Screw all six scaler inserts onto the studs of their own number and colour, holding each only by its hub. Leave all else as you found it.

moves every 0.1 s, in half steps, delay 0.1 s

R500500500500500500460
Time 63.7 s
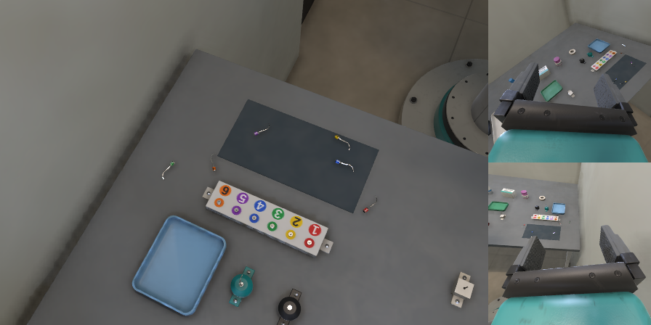C567 R504588396458527413410474535094 L577594297416525452465543583094

R501504492500498498460
R505508483501496496460
R509518465501492494460
R512528445502486490460
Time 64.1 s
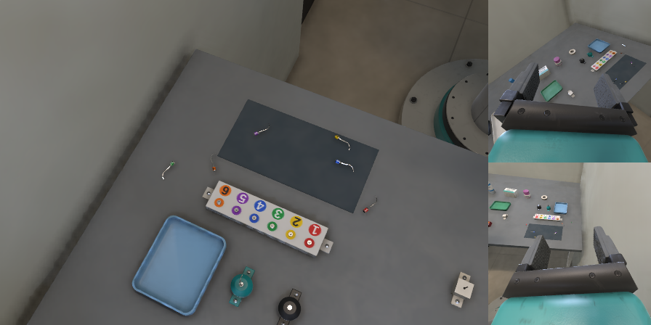C567 R505589393461528412409475533070 L577594297416525452465543583094

R516538426505482487467
R520544412507480485500
R520552404507480485500
R516554405507482485500
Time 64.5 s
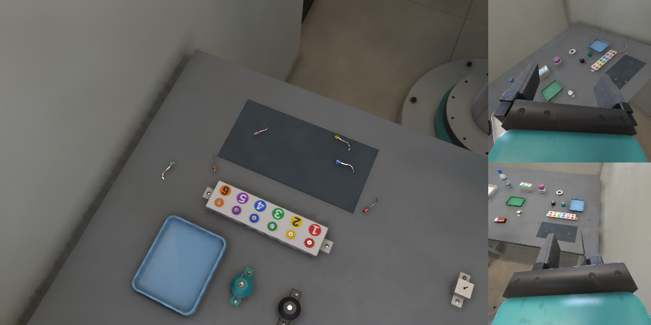C567 R508598376476534409403484519034 L577594297416525452465543583094

R508558404509482485500
R501560407510484488500
R493562409512488490500
R484562414512492490500
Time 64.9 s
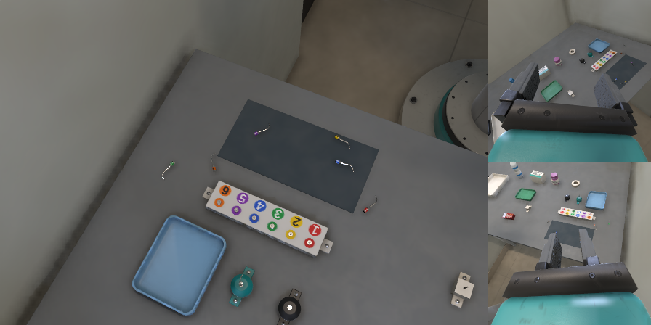C567 R510611355492542410400494506032 L577594297416525452465543583094

R475566418510494492500
R466568422509498494500
R457570425511502496500
R450570430509504496500
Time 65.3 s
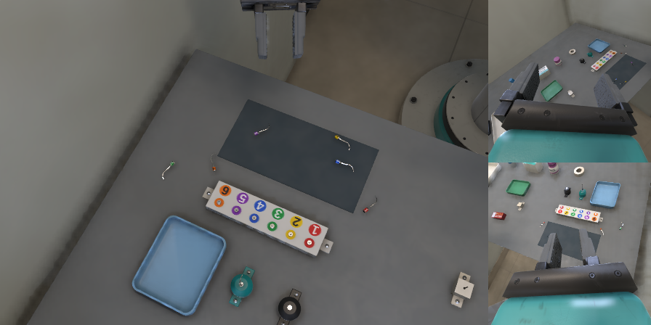C567 R503626337499550413400500501032 L577594297416525452465543583094

R443568436509506498500
R436570439508508500500
R435568443506510501500
R438568450504510503500
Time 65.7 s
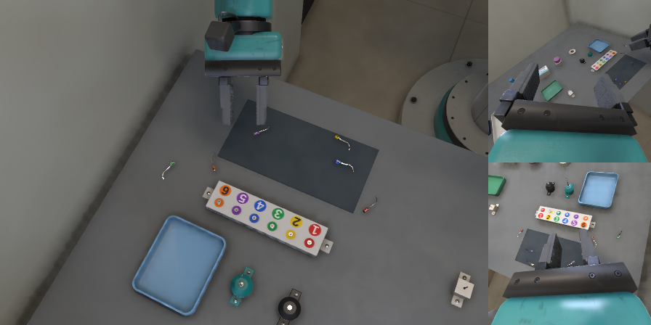C567 R491642323497556417400502505032 L577594297416525452465543583094

R448560462502510502500
R462550475502508502500
R476536485
R489524494500504502500
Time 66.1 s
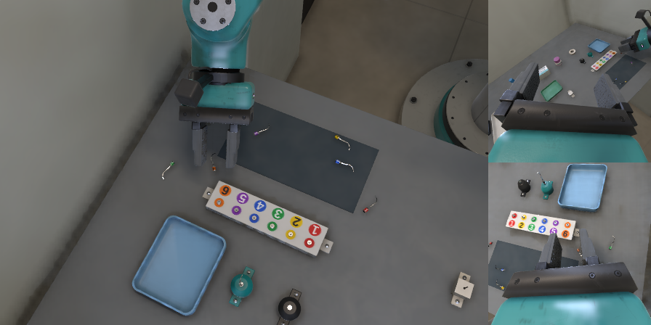C567 R481654315492558419401501510032 L577594297416525452465543583094

R494512499
R498508500
hold
R500502500
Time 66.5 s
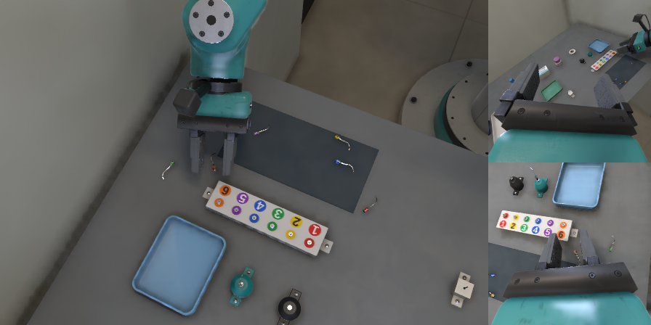C567 R480657314490557419401500512032 L577594297416525452465543583094

R500502500
hold
hold
R500500502500500500490
R500506502500498500500
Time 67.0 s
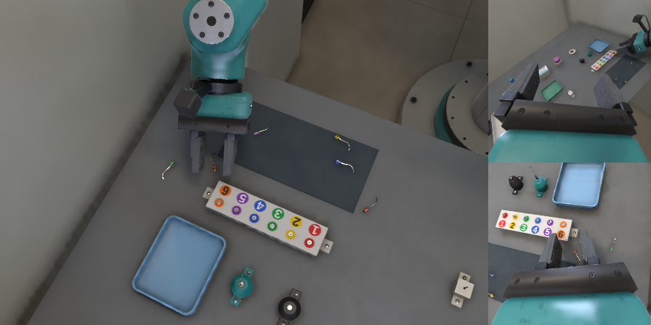C567 R480657314490557419401500512032 L577594297416525452465543583094

R497512504500496500500
R497518506500494500500
R497520507500494500500
R497518506500496500500
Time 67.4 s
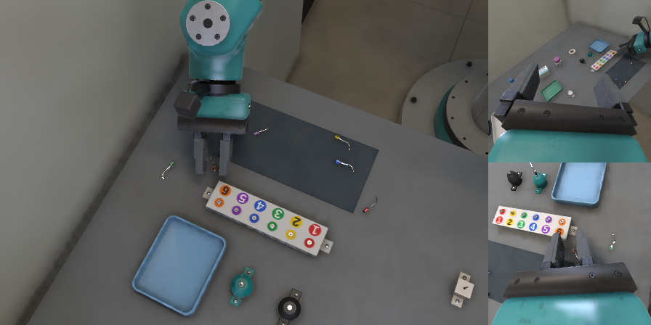C567 R480660315493557418400500509022 L577594297416525452465543583094

R500514502
R500510500
R500508500
hold
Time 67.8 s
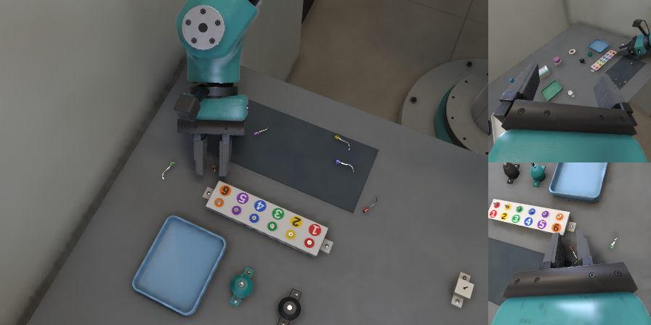C567 R479662316494557418400500507023 L577594297416525452465543583094

hold
R500506498
R500502498502500500477
hold
R500502500
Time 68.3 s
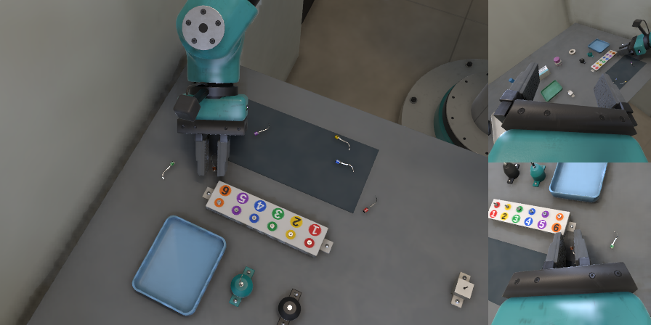C567 R479662316494558418400500507012 L577594297416525452465543583094

hold
hold
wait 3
R500496500
R502490500
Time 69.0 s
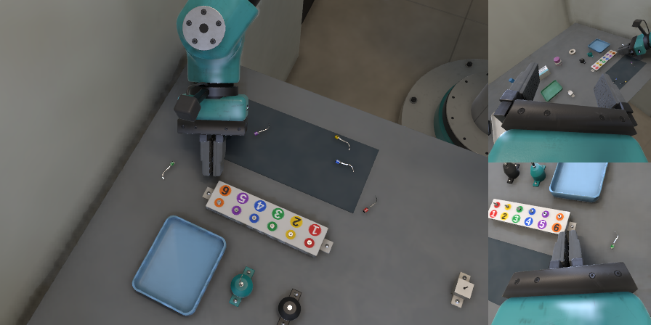C567 R480662316494558418400500507004 L577594297416525452465543583094

R510478500500498500500
R524472502502494500500
R546472506506488501500
R564482508510484500500
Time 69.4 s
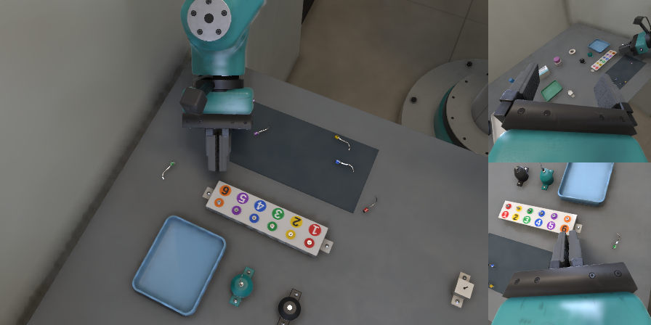C567 R483657316496558419400499504004 L577594297416525452465543583094

R568496509510484500500
R563512510508484500500
R543522508506488499500
R522524502
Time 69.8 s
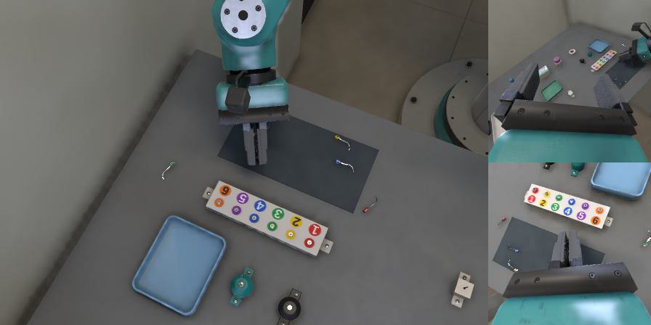C567 R497658318505564423400499493004 L577594297416525452465543583094

R508524500
R502518500
R500508500
R500504500
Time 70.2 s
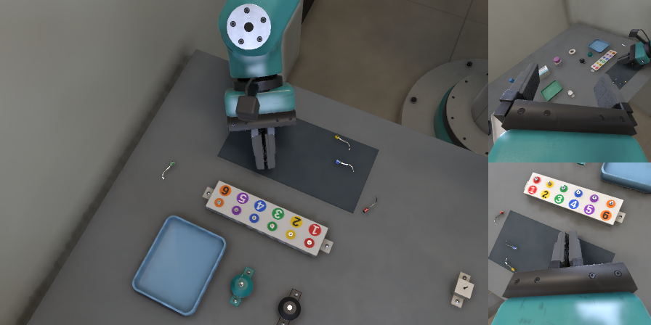C567 R499662318506564424400500491004 L577594297416525452465543583094

R500504500
hold
hold
R500502500
R500500500500500500518
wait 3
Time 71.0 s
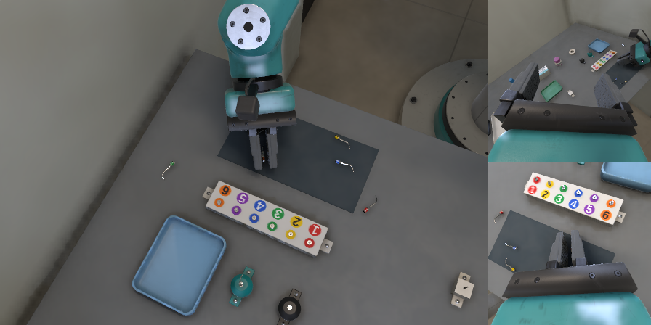C567 R499662318506564424400500491015 L577594297416525452465543583094

hold
hold
R500494500
R500486500496500499500
R502480502488498498500
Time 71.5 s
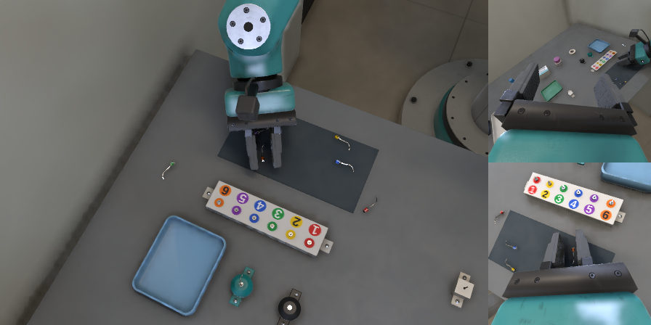C567 R499662318506564424400500491022 L577594297416525452465543583094

R503478507482498497510
R500478508476498496500
R499480506472498497500
R497490506474500497500
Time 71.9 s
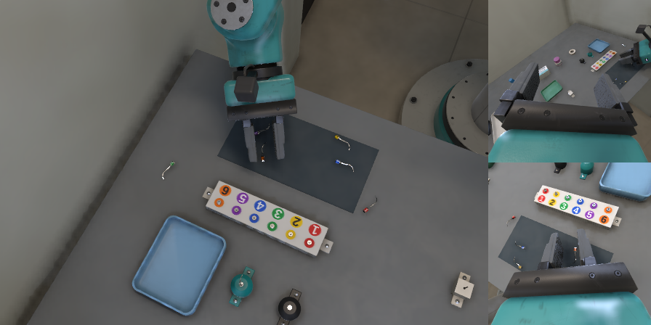C567 R499657319509554416400501490032 L577594297416525452465543583094

R497498506482502499500
R497502504490502500500
hold
hold
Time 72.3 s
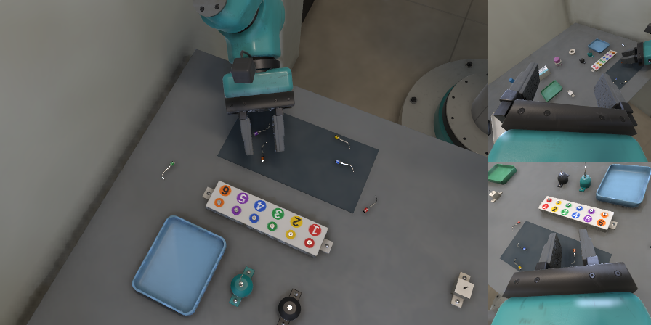C567 R499655320508542409400500491032 L577594297416525452465543583094

hold
R498508500500502500490
R498514500500504500500
R498520502500504500500
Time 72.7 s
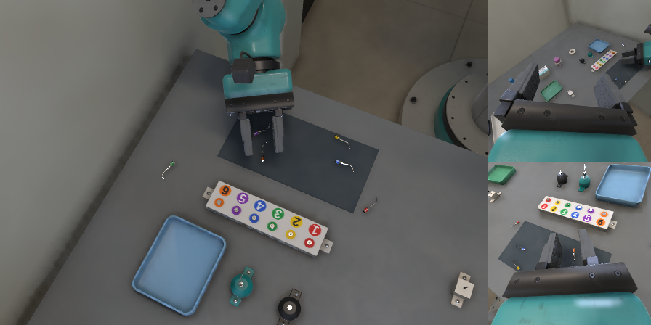C567 R498657320507541409400500492027 L577594297416525452465543583094

R496520501500504500500
R496520501500504500500
R500514500
R500510500
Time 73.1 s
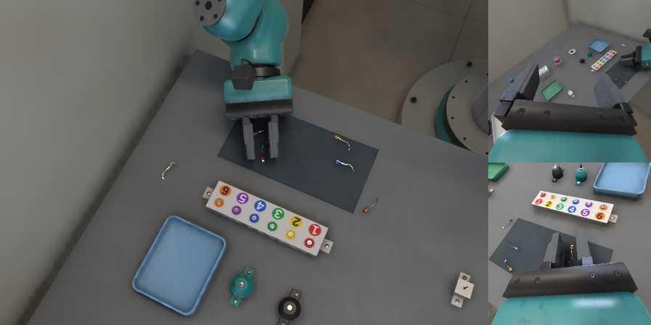C567 R498661320504541409400500495022 L577594297416525452465543583094

R500508500
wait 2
R500502500
R500500500
R500500502
hold
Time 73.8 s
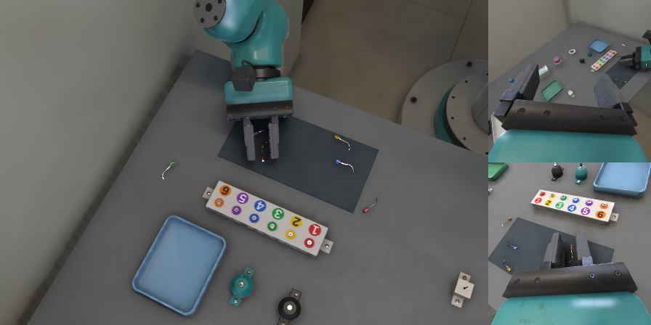C567 R498661320504541409400500495022 L577594297416525452465543583094

R498502502502500500478
hold
hold
hold
